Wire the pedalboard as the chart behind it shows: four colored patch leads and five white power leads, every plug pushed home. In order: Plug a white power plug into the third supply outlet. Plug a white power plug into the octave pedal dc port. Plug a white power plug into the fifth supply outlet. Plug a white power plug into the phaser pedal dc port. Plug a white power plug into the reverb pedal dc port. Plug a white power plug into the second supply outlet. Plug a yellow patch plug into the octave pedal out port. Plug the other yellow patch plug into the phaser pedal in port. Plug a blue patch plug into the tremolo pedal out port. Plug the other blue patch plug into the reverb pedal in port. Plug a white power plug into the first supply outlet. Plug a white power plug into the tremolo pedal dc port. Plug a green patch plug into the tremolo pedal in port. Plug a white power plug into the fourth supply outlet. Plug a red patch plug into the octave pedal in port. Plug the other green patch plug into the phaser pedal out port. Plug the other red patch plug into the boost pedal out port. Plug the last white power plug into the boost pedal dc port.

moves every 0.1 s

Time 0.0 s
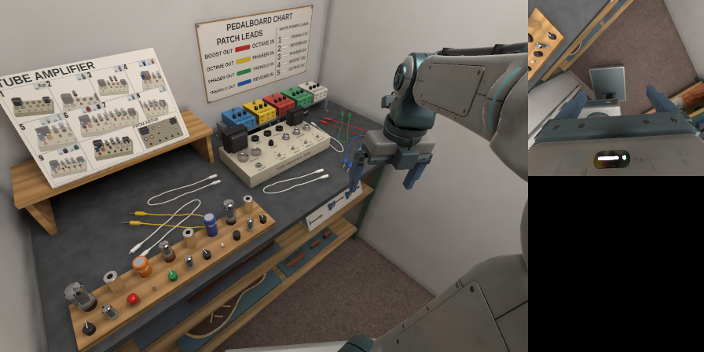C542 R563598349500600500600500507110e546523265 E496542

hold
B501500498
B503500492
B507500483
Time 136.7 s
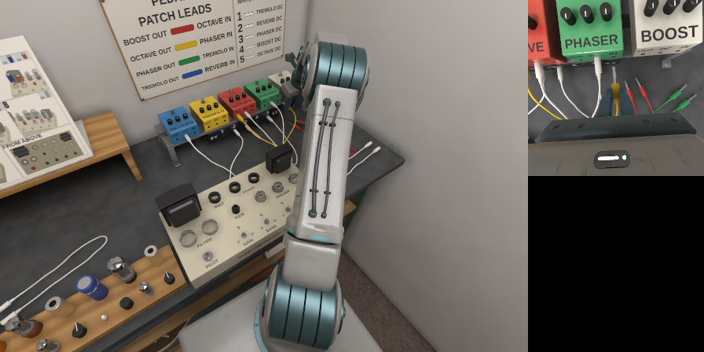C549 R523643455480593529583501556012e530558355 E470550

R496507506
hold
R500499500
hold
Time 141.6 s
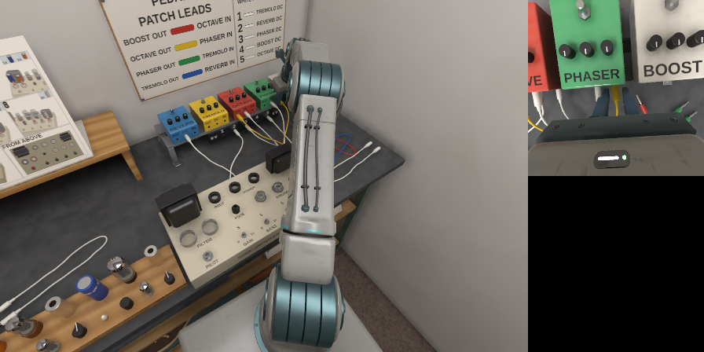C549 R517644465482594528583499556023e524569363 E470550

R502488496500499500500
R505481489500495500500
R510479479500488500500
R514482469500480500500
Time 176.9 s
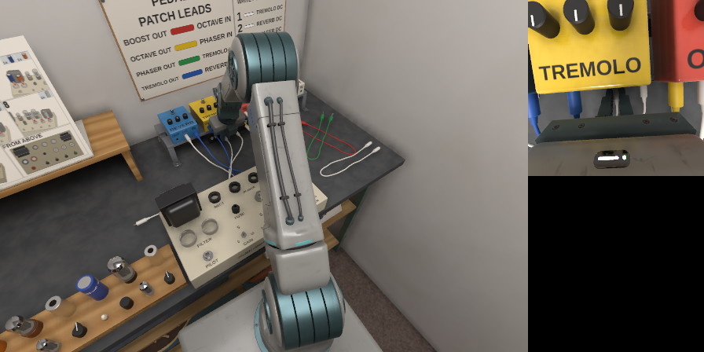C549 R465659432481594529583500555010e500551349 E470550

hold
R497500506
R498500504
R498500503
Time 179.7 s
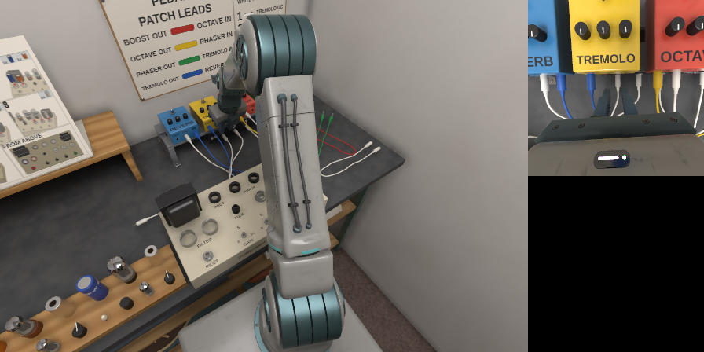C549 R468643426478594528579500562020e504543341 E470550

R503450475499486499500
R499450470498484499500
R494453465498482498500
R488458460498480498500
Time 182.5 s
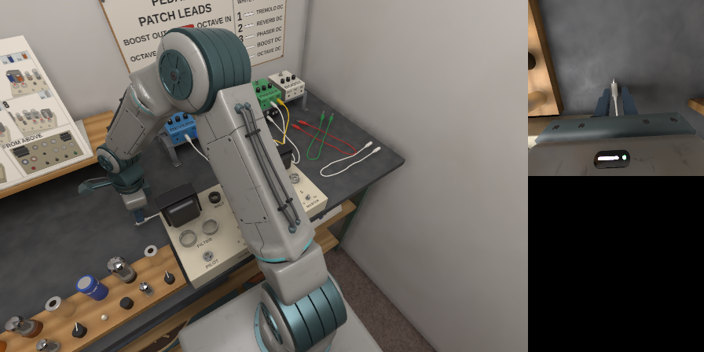C549 R411661349485598491443499582020e481544332 E470550

R503511499499501499500
R502513499
R500511499
R501508500
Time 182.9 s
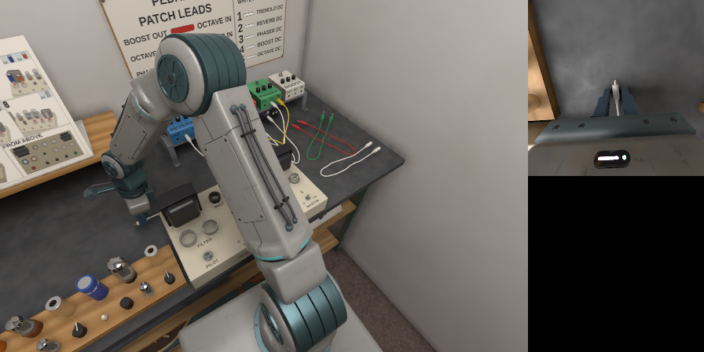C549 R412666349486599490444500583020e479546334 E470550

R501506501
R500504500
hold
hold
R500501500500500500480
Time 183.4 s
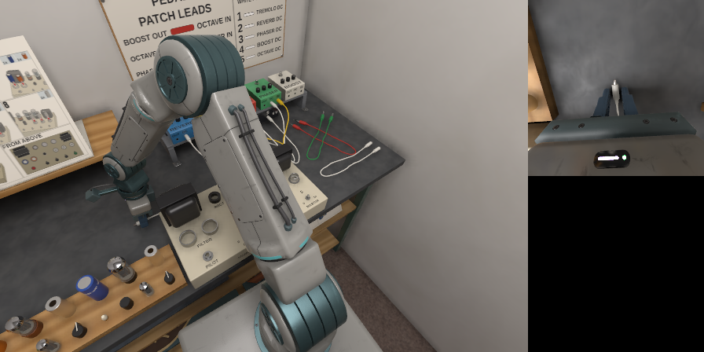C549 R412667349486599491444500583020e478547335 E470550

hold
hold
hold
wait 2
R500491500500501500500
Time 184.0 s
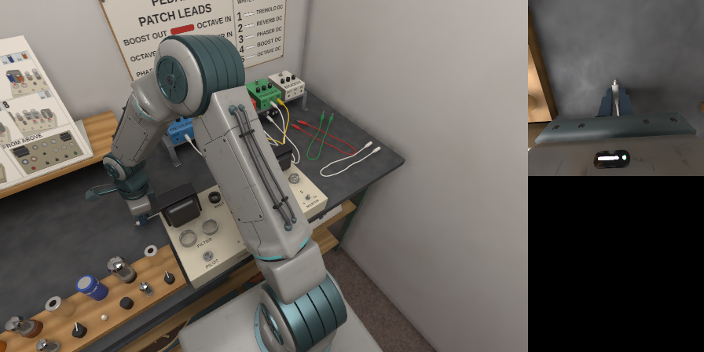C549 R412667349486599491444500583010e479547335 E470550

R500479500500502500500
R503466504500505500500
R507458509499510500500
R513453518499515500500
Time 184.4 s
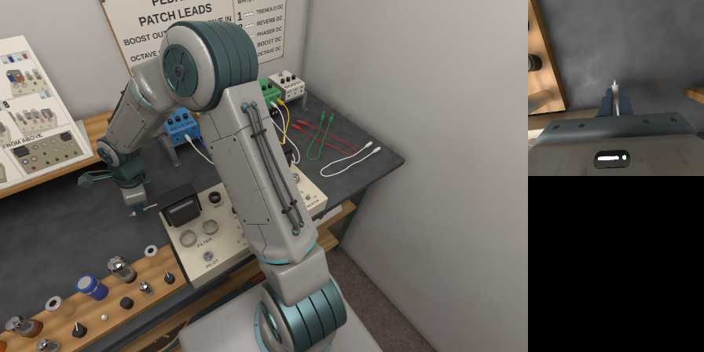C549 R414654351485598492451500587010e485540329 E470550

R521454527500520500500
R528460535500524500500
R532468541499527500500
R534476545499530500500
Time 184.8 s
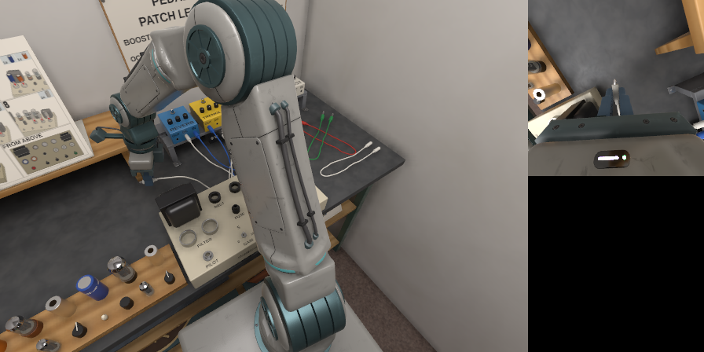C549 R425636365482598497484500599010e495532322 E470550

R536482547500531500500
R537488548500532500500
R538493550500532500500
R538498551501532500500
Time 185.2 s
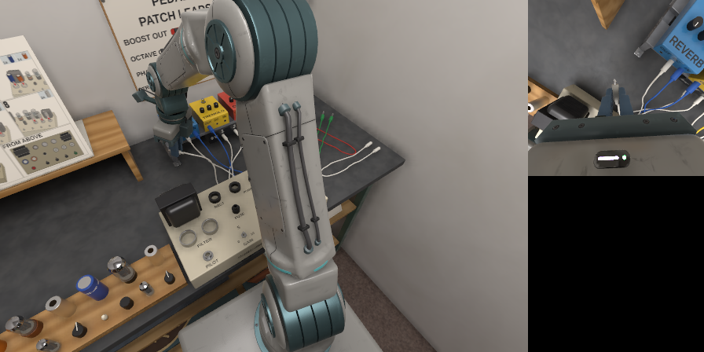C549 R441630386482598505532501595010e499531322 E470550

R537502551501531500500
R536506550501528500500
R535510550501526500500
R531514546501522500500
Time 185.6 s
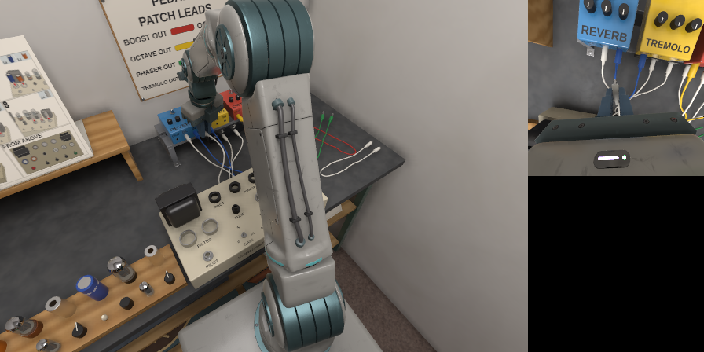C549 R457632408486598513569500572010e500536330 E470550

R525517541501517500500
R517520533501512500500
R510521525500508500500
R504519516500505500500
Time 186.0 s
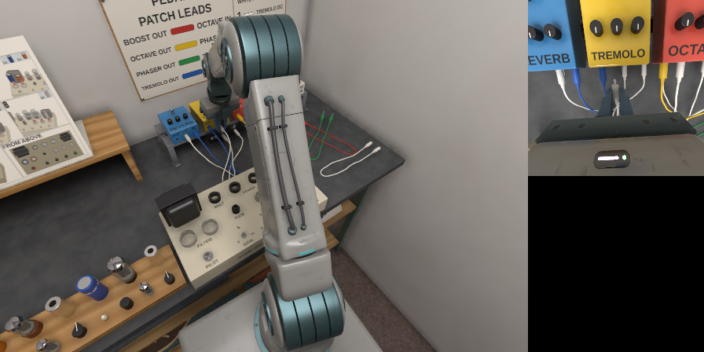C549 R465640423489598515582500557010e499543340 E470550

R499516509
R498509504
hold
hold
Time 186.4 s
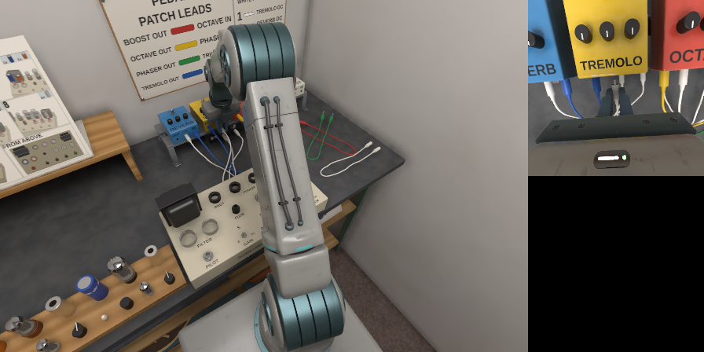C549 R465645425489598516583500555010e498546343 E470550

hold
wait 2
R498499502
R497498503501500501500
R496498504
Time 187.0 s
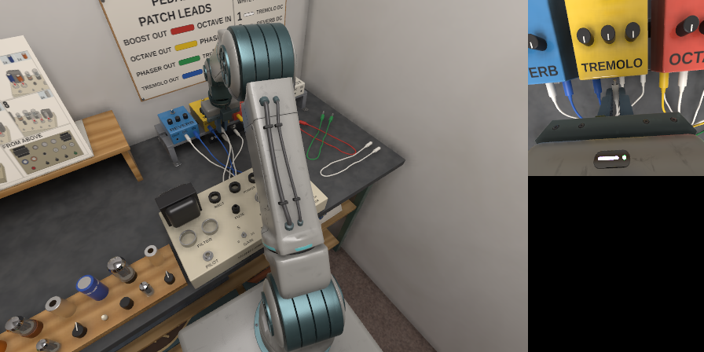C549 R464644426489598516583500555010e498546343 E470550

R497498504
R497500505
R497500505
R496500506
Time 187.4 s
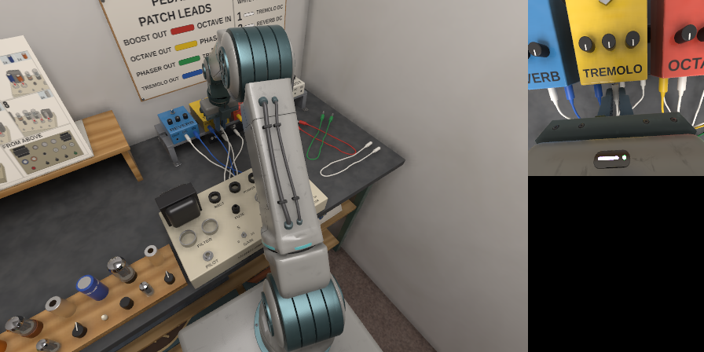C549 R463644428489598516583500555010e497548345 E470550

R495500506
R495500507
R494500508
R494500509
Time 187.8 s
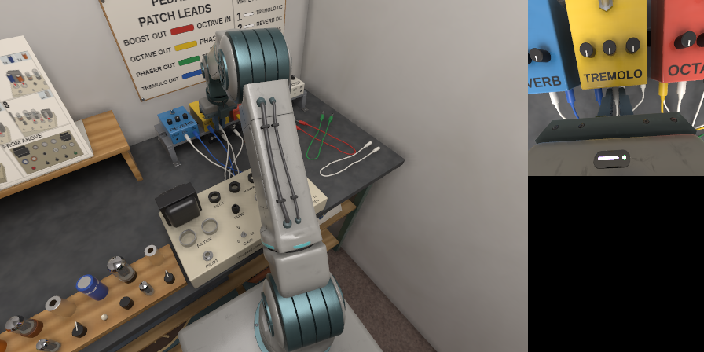C549 R462644429489598516583500555010e496549346 E470550

hold
hold
R498500503
R498500502
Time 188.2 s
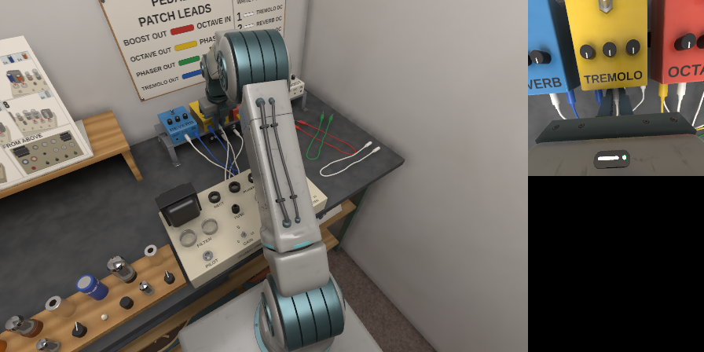C549 R462644430489598515583500555010e496549346 E470550

hold
R498500502
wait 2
R500500500500500500500
hold
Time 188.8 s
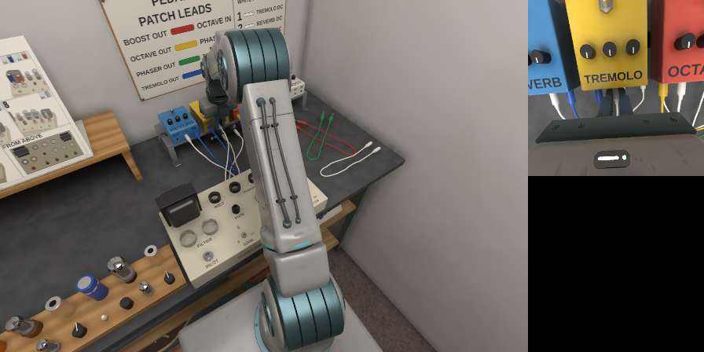C549 R462644429489598516583500555010e497549346 E470550

hold
hold
R499500501500500500510
hold
R499500501501500500500
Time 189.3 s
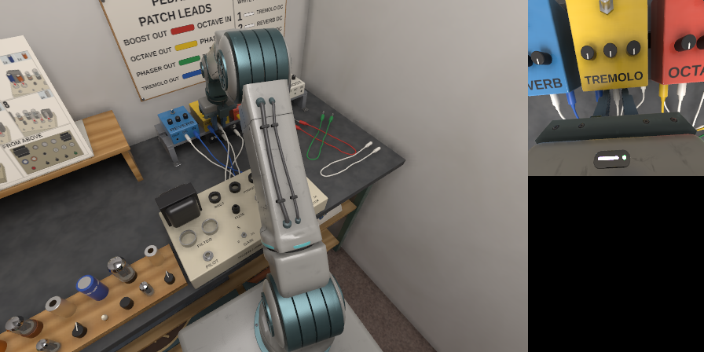C549 R462644429489598516583500555020e496549346 E470550

hold
hold
hold
R500498499
R502490498
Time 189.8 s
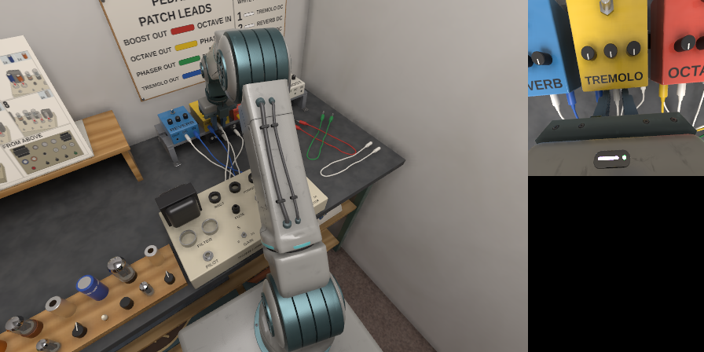C549 R462644429489598517583500555020e496549345 E470550

R506481498
R518477502500503501500
R531479508501505501500
R545485514501508501500
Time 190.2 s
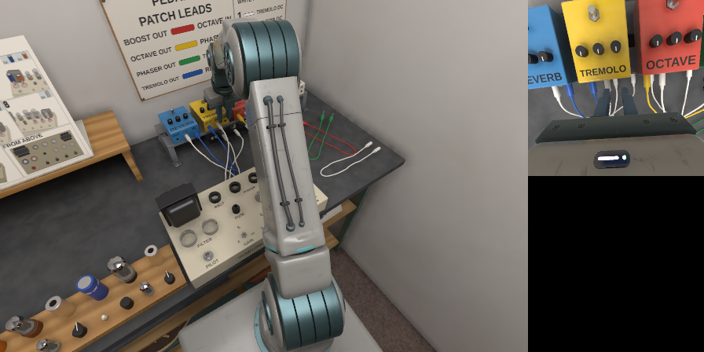C549 R470635431489598518586500552020e501545342 E470550

R552491518501511501500
R555496520502513501500
R556500521502514501500
R556503521502515500500
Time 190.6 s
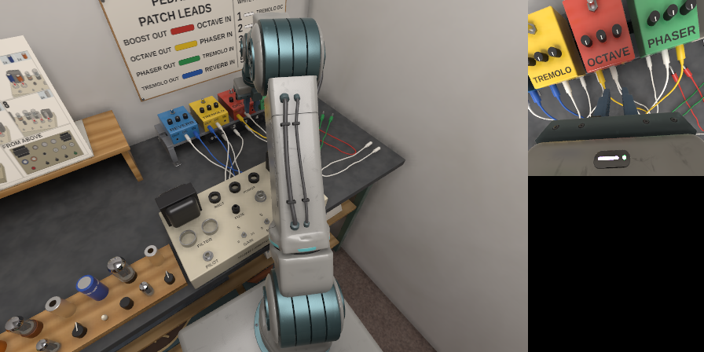C549 R493633439491597522594501535020e509545344 E470550

R556505522503516500500
R555506522503517501500
R556507522503518501500
R555510522503518500500
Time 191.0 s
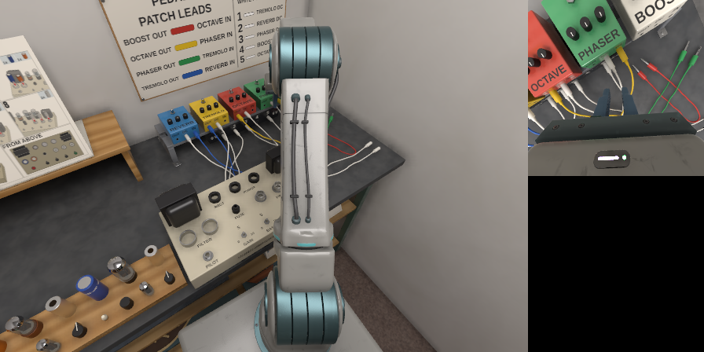C549 R517635448496596527599501510020e516550349 E470550

R554511522503518500500
R555512522503517500500
R555514522503516499503
R554516522502515499500
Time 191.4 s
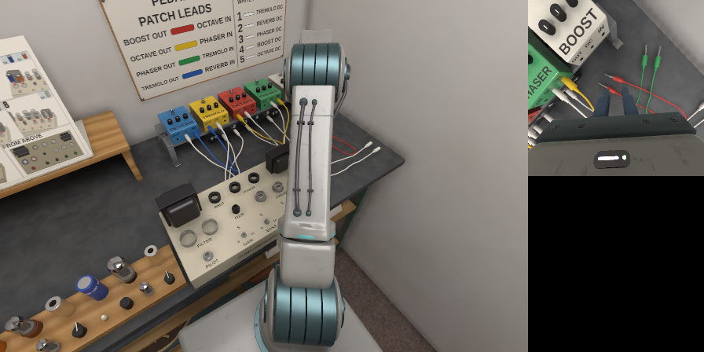C549 R541641458504595531599501484023e522559357 E470550

R551518521502514499500
R547520519502511499500
R541521516502509499500
R532523513502507500500
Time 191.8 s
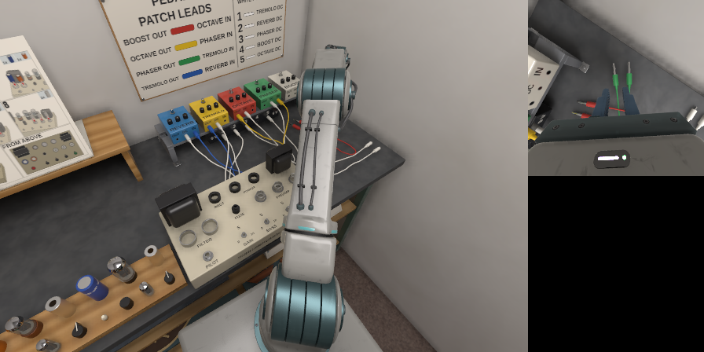C549 R562649466511594532594500467023e531575365 E470550

R523523510502504500500
R513521505501502500500
R505518502
R501510501500501499500
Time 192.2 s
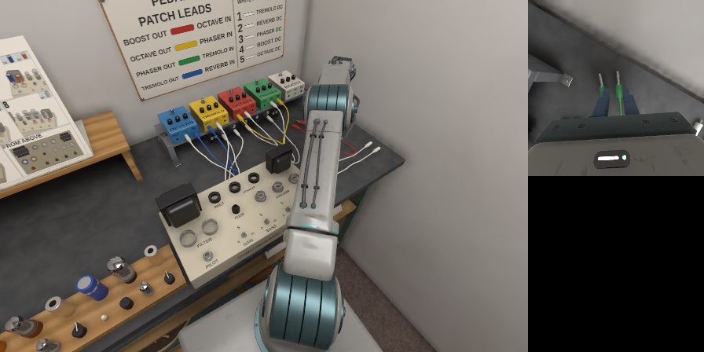C549 R569658469512594532593501463023e535584368 E470550

R500503500
hold
hold
R502503498500499500500
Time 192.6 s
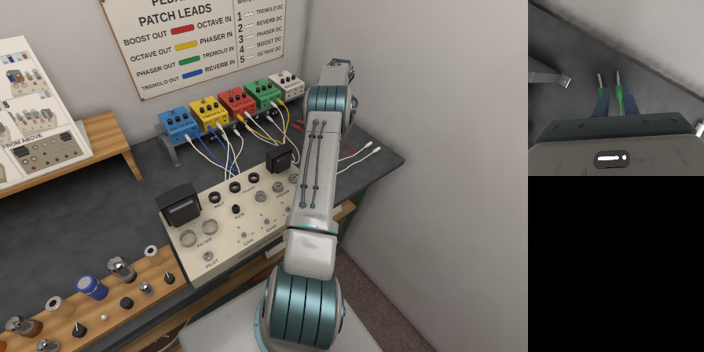C549 R569659469513594532593500462023e534584368 E470550

R503505496500498500500
R503507496
R501508498
R500511499
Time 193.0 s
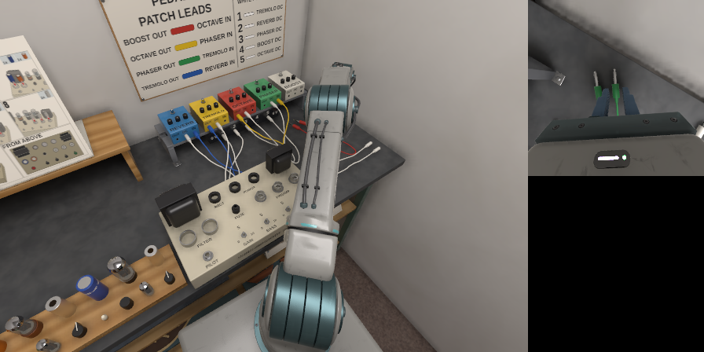C549 R570662467512594532593500464023e535584368 E470550

R500511500
R500510500
R500507500
R500504500
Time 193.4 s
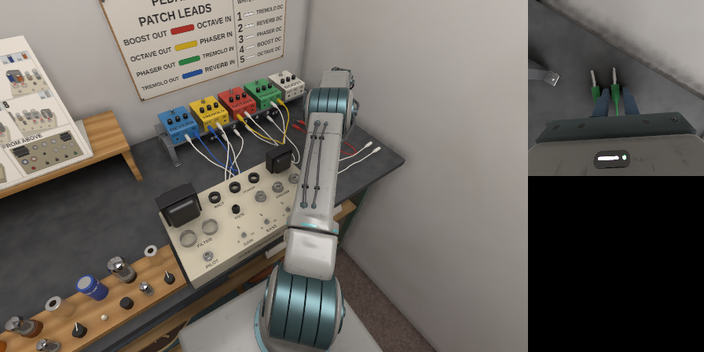C549 R570666467512594532593500464023e535585369 E470550

R500502500500500500477
hold
hold
hold
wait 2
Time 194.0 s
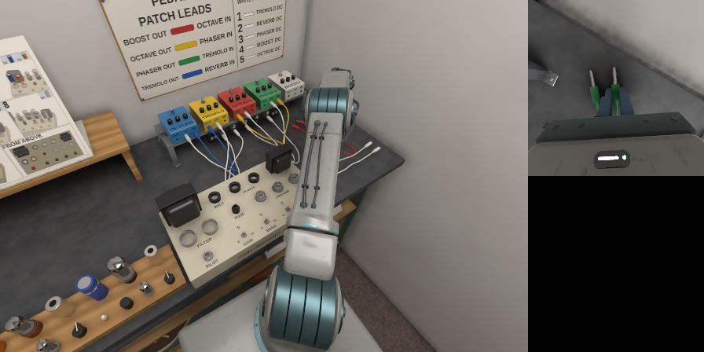C549 R570666467513594532593500464012e535585369 E470550

R499493501
R498482501500499501500
R496469497500497500500
R493461492500495500500
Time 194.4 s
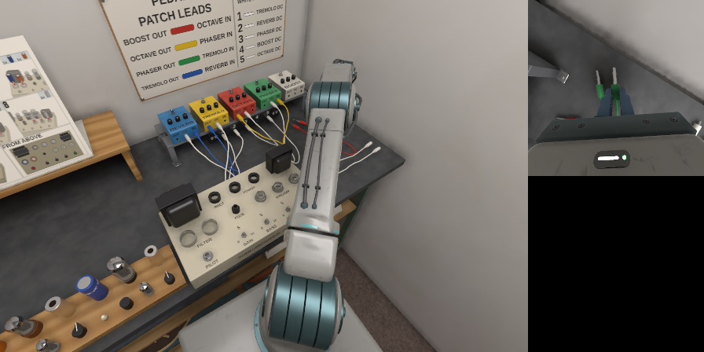C549 R569657466511594533594500467012e535581367 E470550

R483459482500492500500
R475460473500489500500
R468463468500488500500
R464468467500487500500
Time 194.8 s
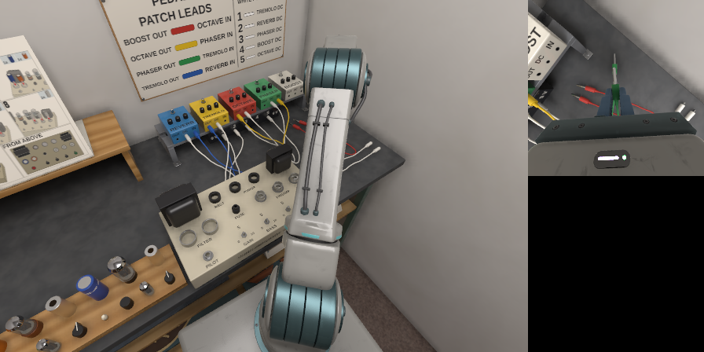C549 R557640455506593535598500483012e531560356 E470550

R459475467500486500500
R456479467500486500500
R453483468500485501500
R452486468500485501500
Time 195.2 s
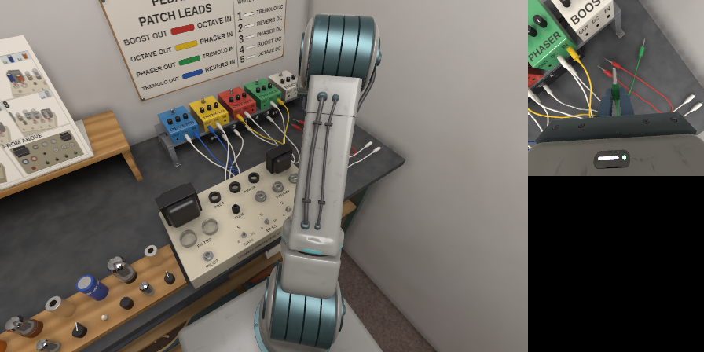C549 R538631441498593537600501505012e526543342 E470550

R451489469500485500500
R449491470500484500500
R448493471500484500500
R449495472500485501500
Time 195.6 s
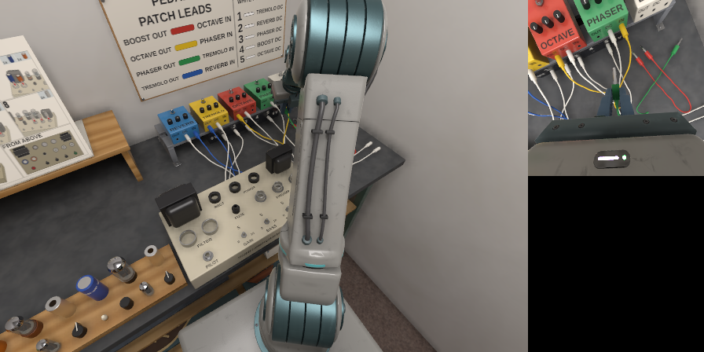C549 R515628428489593536596500528012e521534330 E470550

R447498474500486501500
R446502476500486500500
R446508482500487500500
R447515488500488501500
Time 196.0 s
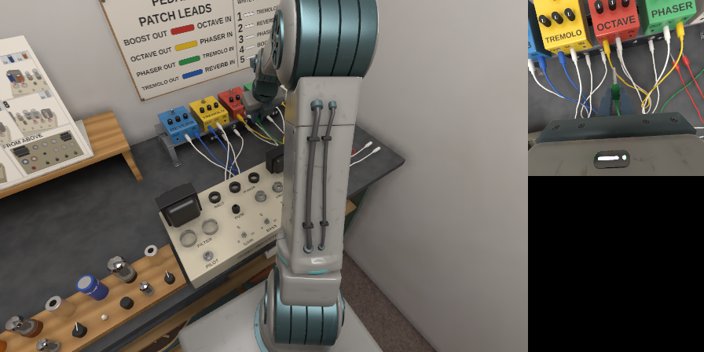C549 R492630419482593533588500547012e516531324 E470550

R454521498500490501500
R462524506500492500500
R472523512500495500500
R481521514
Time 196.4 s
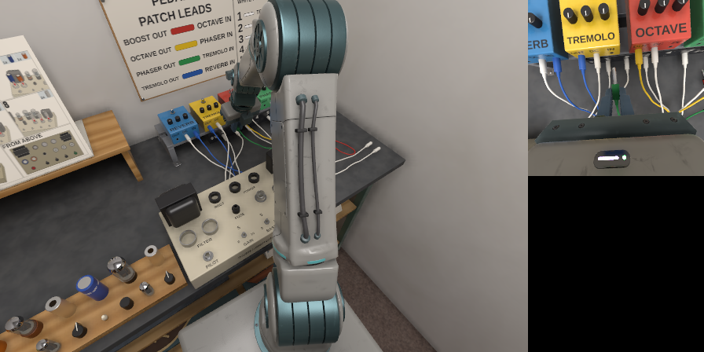C549 R477640421479593531583501556012e511536332 E470550

R488516513
R493511511
R497506506
R499502502
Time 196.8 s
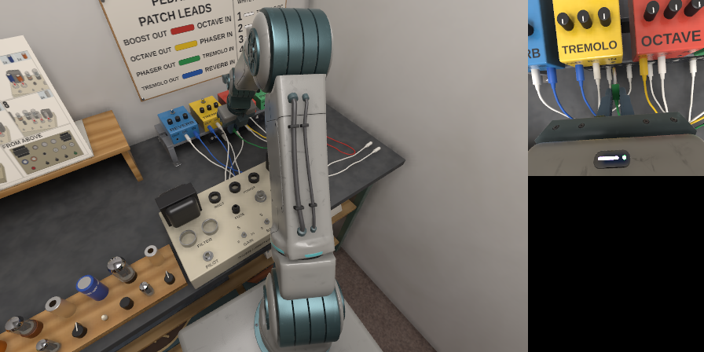C549 R474644425478593531583501555012e509540338 E470550

hold
hold
hold
R499499502500499500500
R498499504
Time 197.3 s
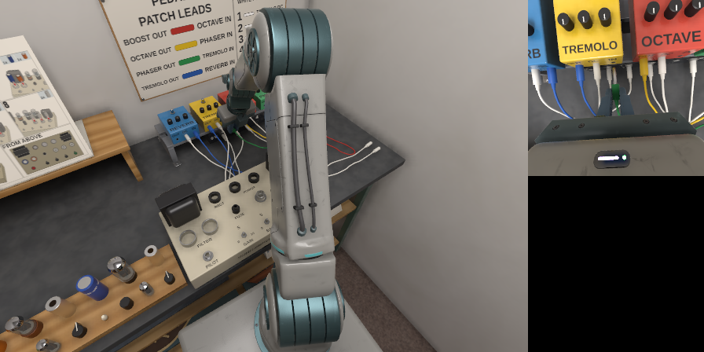C549 R474644426478592531583501556012e508540338 E470550

R497500505501500499500
R497500505
R496500504500500500500
R497500504
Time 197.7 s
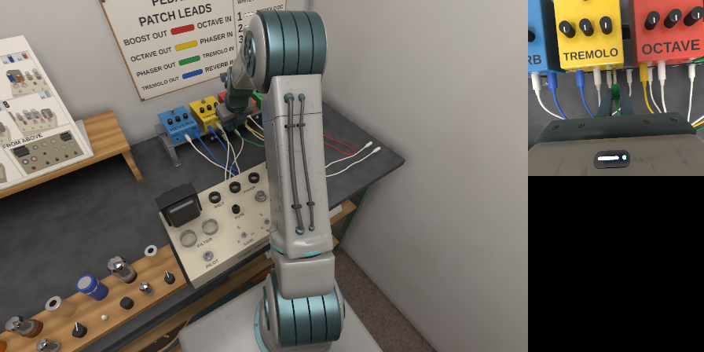C549 R473644428479592532583500556012e507541339 E470550

R497500504
R496500505
R496500505
R497500505
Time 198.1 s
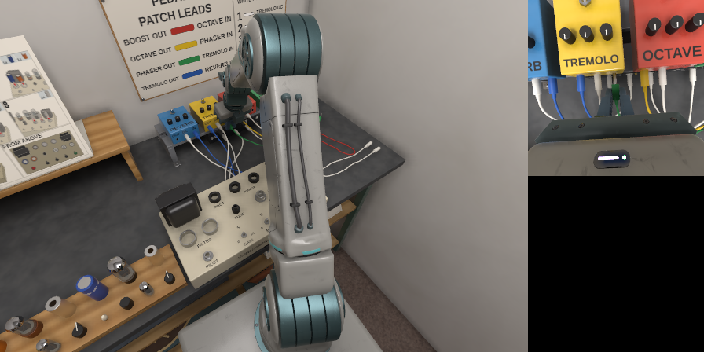C549 R471644430479593531583500556012e506543341 E470550

R496499505
R495499507
R495500507
R496500506
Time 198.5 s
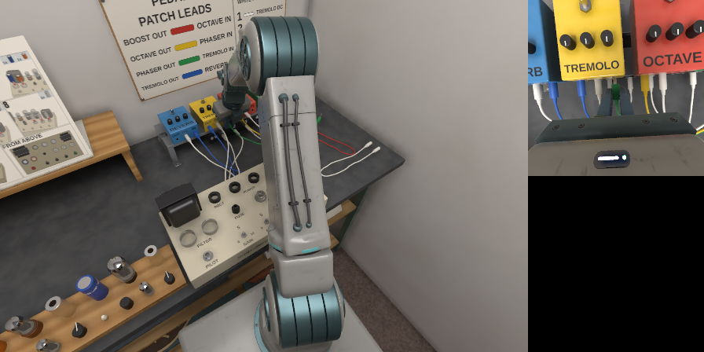C549 R470644431479593531583500556012e505544342 E470550

R495500507
R494500509
R493500510
R494500509
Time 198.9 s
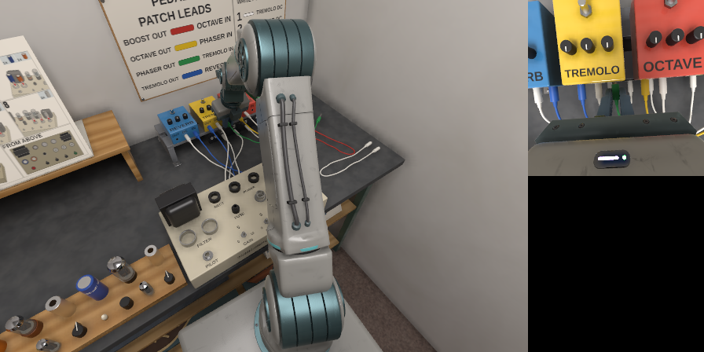C549 R469644433479593531583500556012e504545344 E470550

R494500508
hold
hold
R497500505
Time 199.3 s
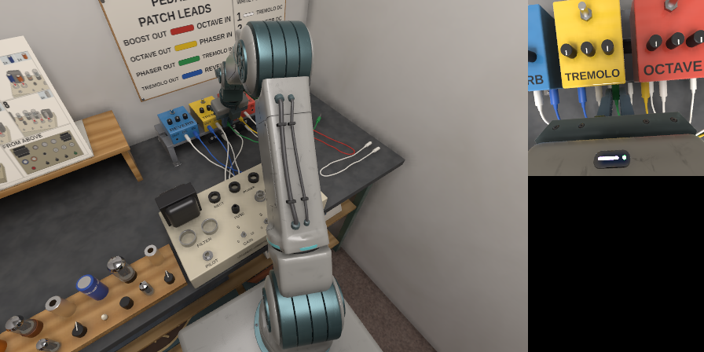C549 R468644434479593530583500556012e504546345 E470550

R498500503
R499500501
hold
hold
R500500500500500500500
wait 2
